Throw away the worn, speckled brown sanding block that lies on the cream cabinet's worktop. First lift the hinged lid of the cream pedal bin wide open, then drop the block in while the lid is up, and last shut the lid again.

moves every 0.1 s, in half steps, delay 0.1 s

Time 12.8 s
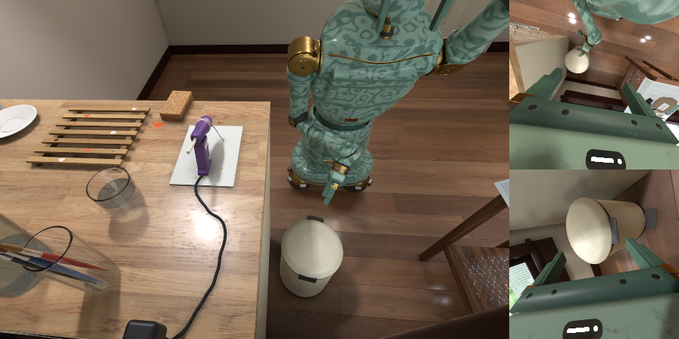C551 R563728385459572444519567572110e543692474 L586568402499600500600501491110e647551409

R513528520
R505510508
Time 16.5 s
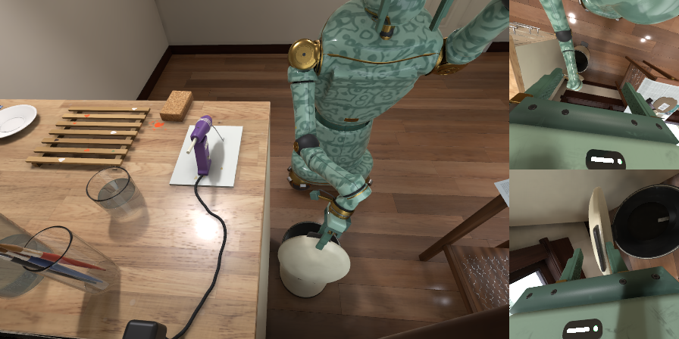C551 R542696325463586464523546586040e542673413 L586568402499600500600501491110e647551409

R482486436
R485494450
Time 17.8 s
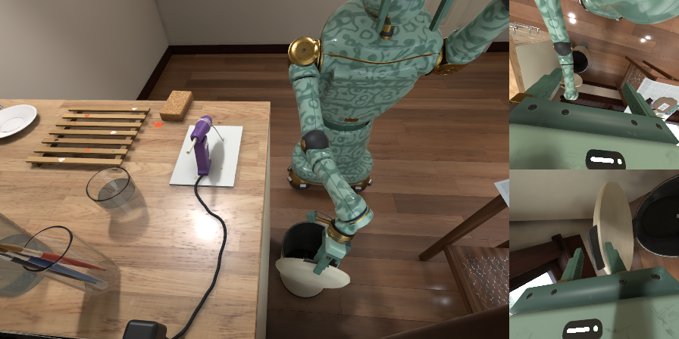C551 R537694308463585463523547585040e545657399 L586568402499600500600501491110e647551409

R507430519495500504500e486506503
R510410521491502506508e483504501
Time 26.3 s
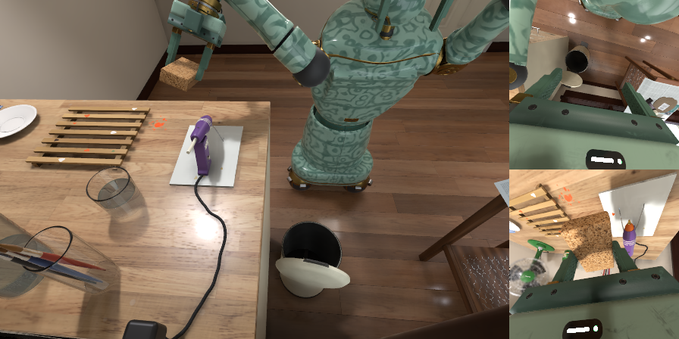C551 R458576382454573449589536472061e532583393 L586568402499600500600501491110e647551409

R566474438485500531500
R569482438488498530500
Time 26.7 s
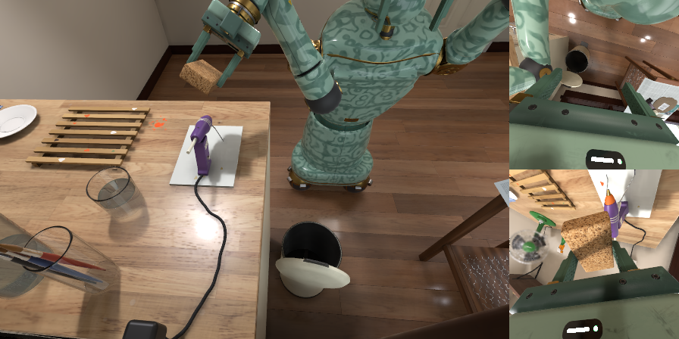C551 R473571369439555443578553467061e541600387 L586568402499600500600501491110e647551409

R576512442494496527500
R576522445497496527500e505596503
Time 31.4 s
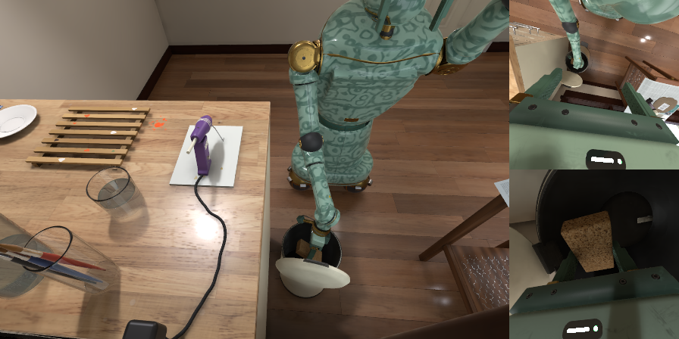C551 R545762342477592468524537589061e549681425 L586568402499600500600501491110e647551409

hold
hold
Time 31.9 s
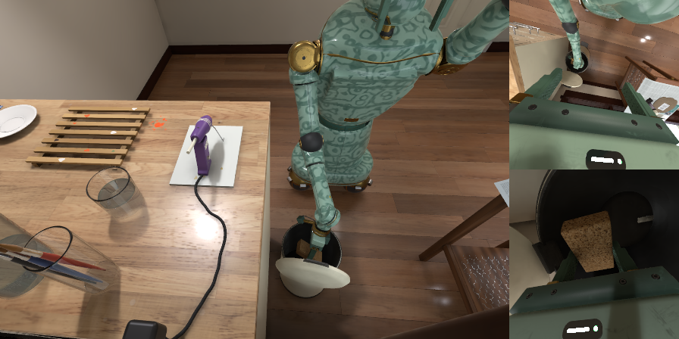C551 R545762342477592468524537589066e549681425 L586568402499600500600501491110e647551409

hold
R500488500
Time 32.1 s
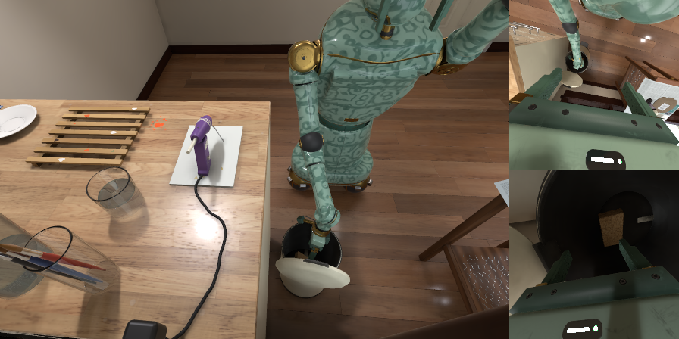C551 R545762342477592468524537589087e549681425 L586568402499600500600501491110e647551409

R498470499499500502500
R498444499498502503500
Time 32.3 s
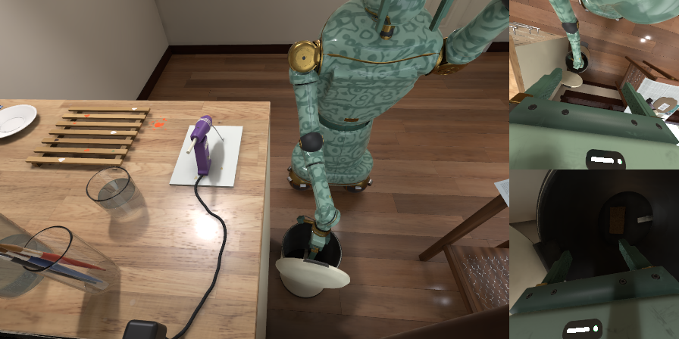C551 R545761342477592468525537589087e549681425 L586568402499600500600501491110e647551409

R498420499498502506500e497514527
R498400496498502506497e494512520
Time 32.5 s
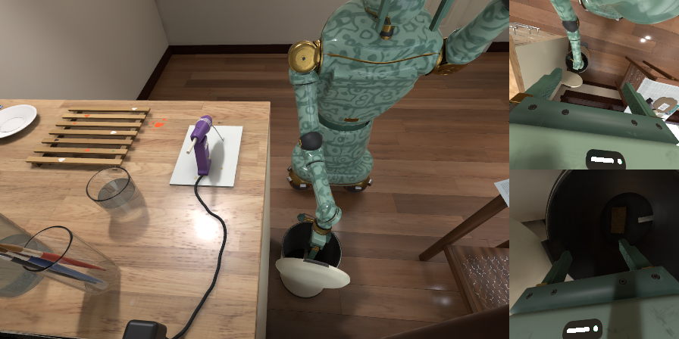C551 R545756342476591467525538589087e549683428 L586568402499600500600501491110e647551409

R496392495497502505500e494508513
R496390495498502506500e495502504
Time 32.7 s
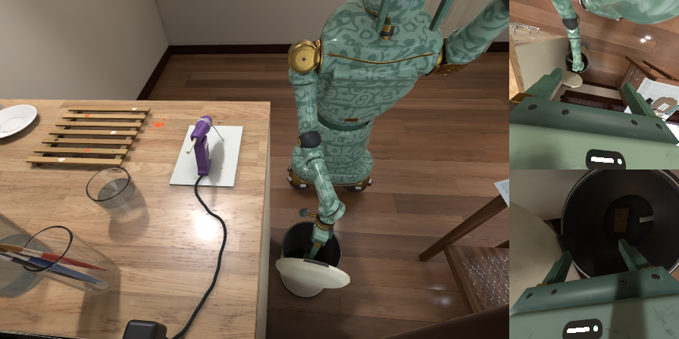C551 R545745341474591467524540589084e549684431 L586568402499600500600501491110e647551409

R496388495498502506500e495496492
R498388496498502506500e495494485
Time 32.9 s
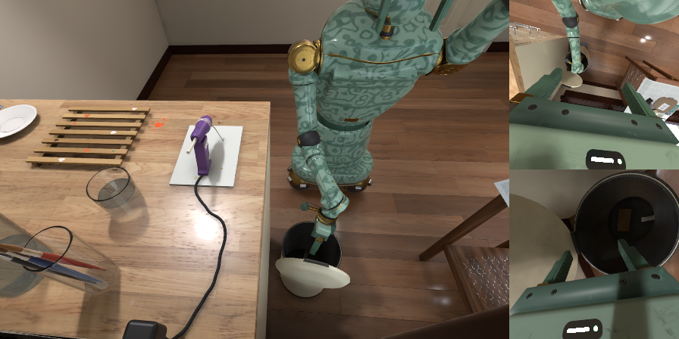C551 R545733341472590466524541588084e548685432 L586568402499600500600501491110e647551409

R496388495497504508500e495490478
R497388491497504508497e495484468
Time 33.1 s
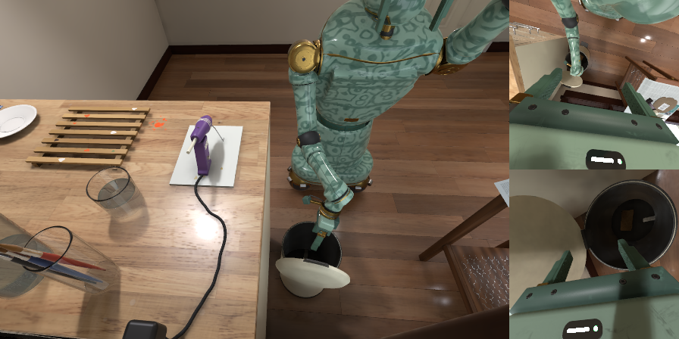C551 R545722341470589465524542587084e547684431 L586568402499600500600501491110e647551409

R495388485498502506500e494476458
R492396471498502506500e494468446
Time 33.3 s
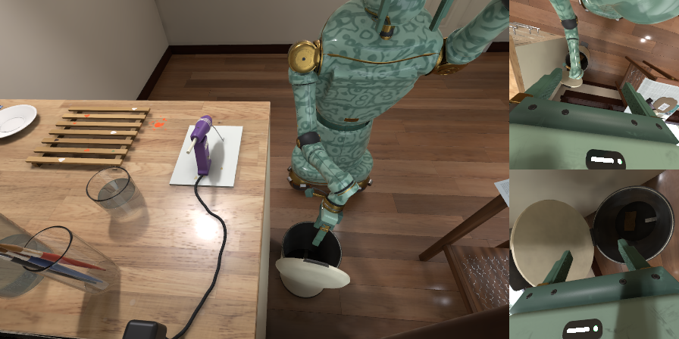C551 R544710340467587464524544586081e547683428 L586568402499600500600501491110e647551409

R487408451498502506500e496456433
R484428430499502504495e497446427
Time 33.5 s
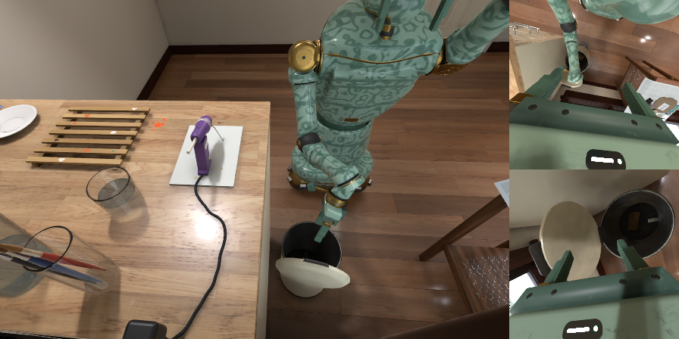C551 R544699337466587464523545586081e546680422 L586568402499600500600501491110e647551409

R480446413499502502500e500434423
R479468408e503430430
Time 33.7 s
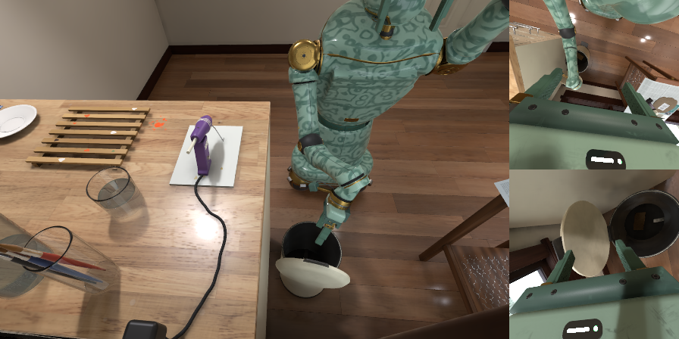C551 R542691330464586464523546586076e546674414 L586568402499600500600501491110e647551409

R480488413497500501500e505434441
R486508434497500501489e505448460
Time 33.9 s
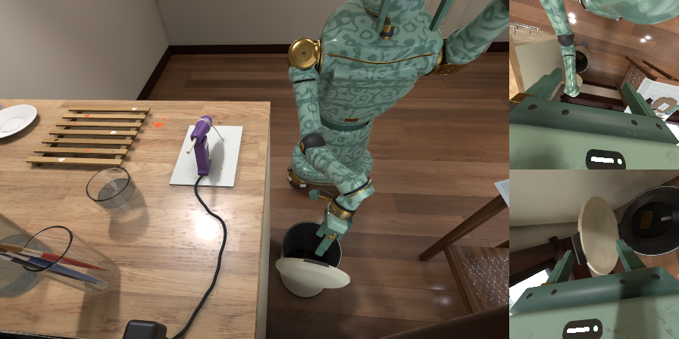C551 R540687320463586464524546586076e547666406 L586568402499600500600501491110e647551409

R492528457e504470479
R496540476497498501493
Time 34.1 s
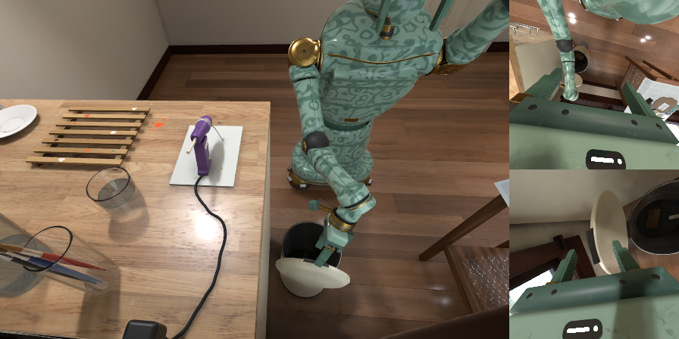C551 R538688312463586464524546586065e547660401 L586568402499600500600501491110e647551409

R498546492
R500536500
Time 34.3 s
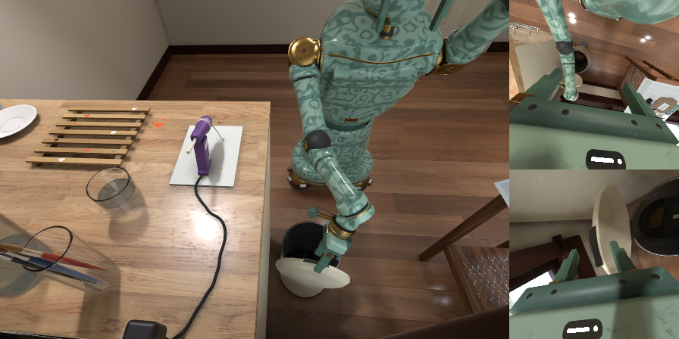C551 R538692309463586464523546586058e548658400 L586568402499600500600501491110e647551409

hold
R500502500
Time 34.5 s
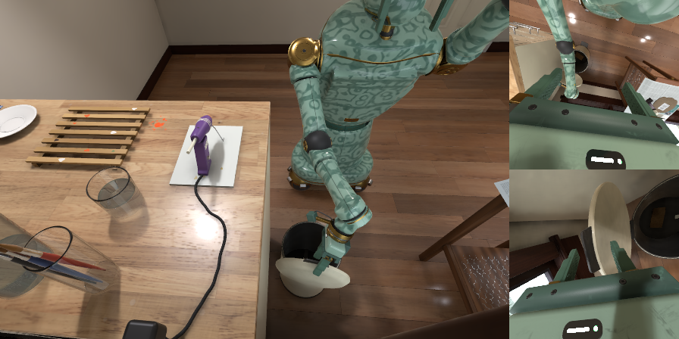C551 R537696309463585464523547585058e548659401 L586568402499600500600501491110e647551409

hold
hold
R505500515498500499487
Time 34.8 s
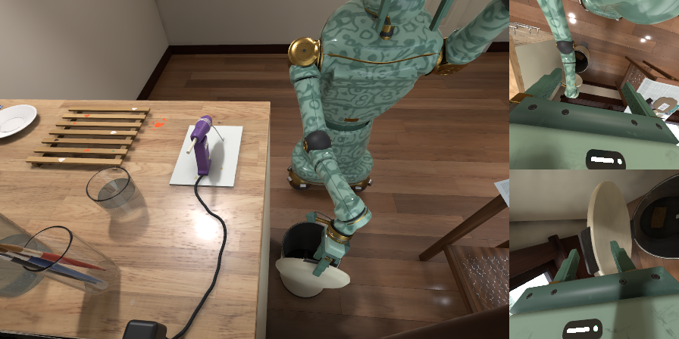C551 R537697309463585463523547585058e548659401 L586568402499600500600501491110e647551409

R508502529499500497481
R511502538
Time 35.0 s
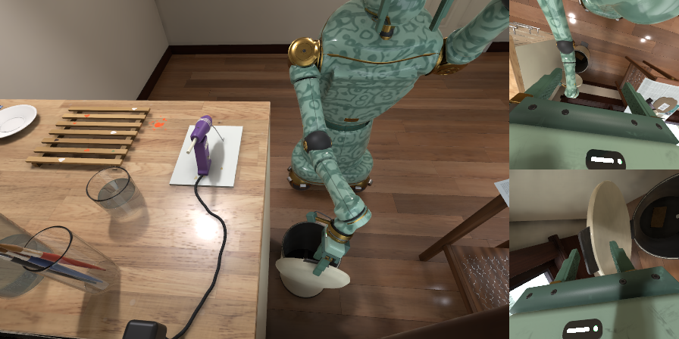C551 R538697310463585463523547585045e548660402 L586568402499600500600501491110e647551409

R510502543502500501496
R515502550e498540537
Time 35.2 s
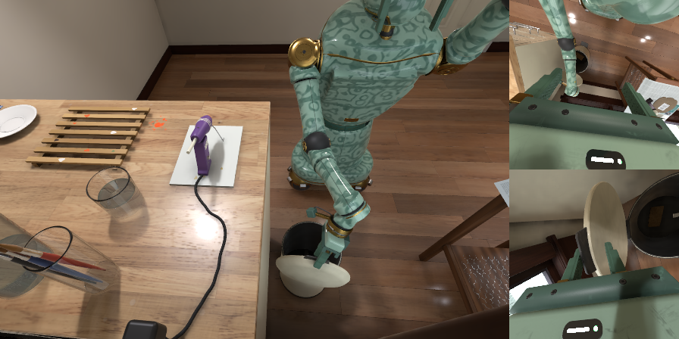C551 R539697314464585463523547585039e548664405 L586568402499600500600501491110e647551409

R515504555e495540540
R516506560500502500500
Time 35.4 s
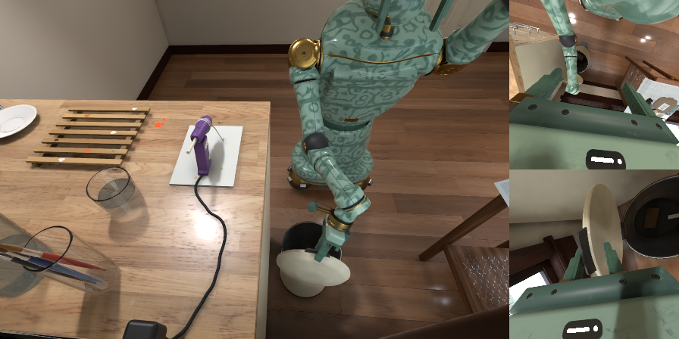C551 R540697319464585463523547585035e548669409 L586568402499600500600501491110e647551409

R518508564
R521514571
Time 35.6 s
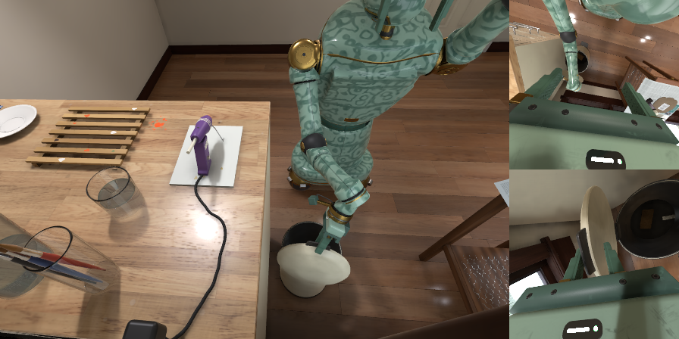C551 R542698325464585463523547585035e548673414 L586568402499600500600501491110e647551409

R522522576499500502520e502544566
R523534579493500503500e501548579
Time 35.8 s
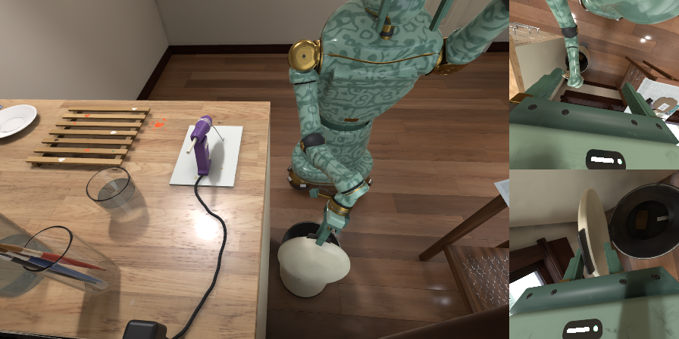C551 R544699333464585462524548585035e549678420 L586568402499600500600501491110e647551409

R521544578488500504534e501548594
R522556576482500505500e497542603
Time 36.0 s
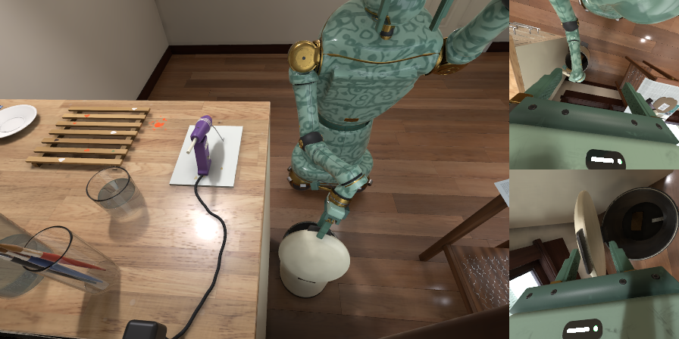C551 R546703341463584460523550584055e549683428 L586568402499600500600501491110e647551409

R521566574481500507518e491534606
R519578567482500505500e486526598
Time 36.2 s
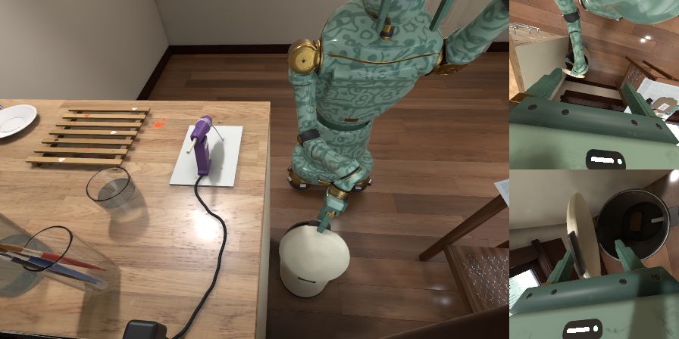C551 R548708349461580454522556580074e549688440 L586568402499600500600501491110e647551409

R515578558482500505517e482518586
R512586548485500505500e478512567
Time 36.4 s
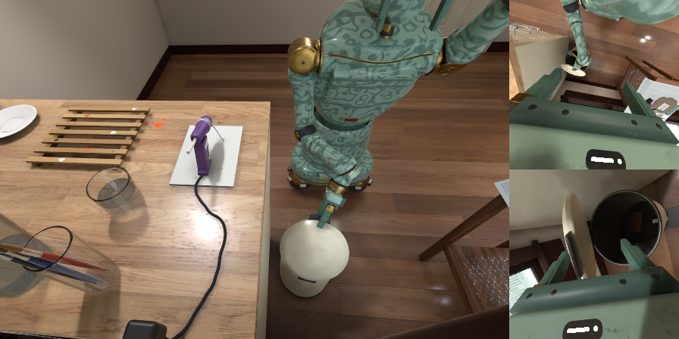C551 R551716356460576448521562575092e547691451 L586568402499600500600501491110e647551409

R510582540485500505500e479506551
R509572530486500503500
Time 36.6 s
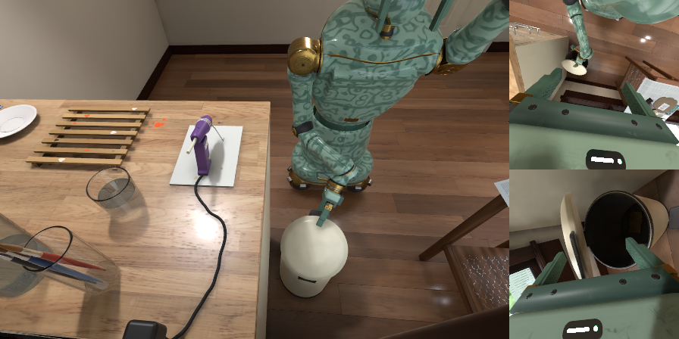C551 R552725361458572444519567571109e545692458 L586568402499600500600501491110e647551409

R507560522489500502500
R505548515492500502500
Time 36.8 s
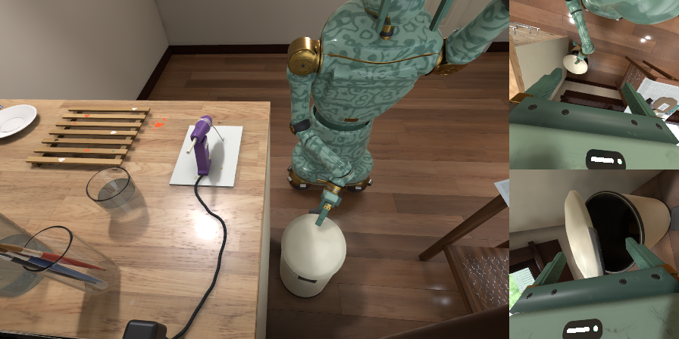C551 R553733365457568440519571568109e543692462 L586568402499600500600501491110e647551409

R502538511
R500530507
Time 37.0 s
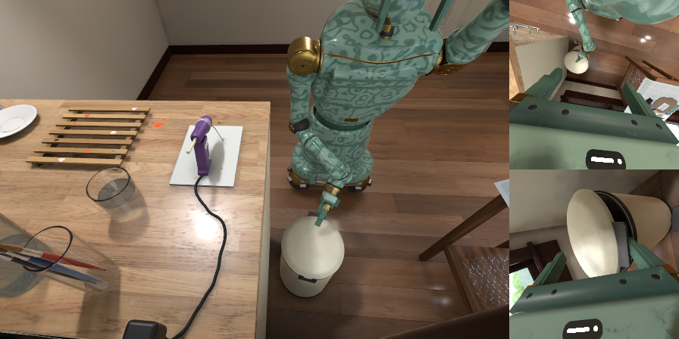C551 R553739366456565438518574565109e543692463 L586568402499600500600501491110e647551409

R499524504500500500500
R501520503
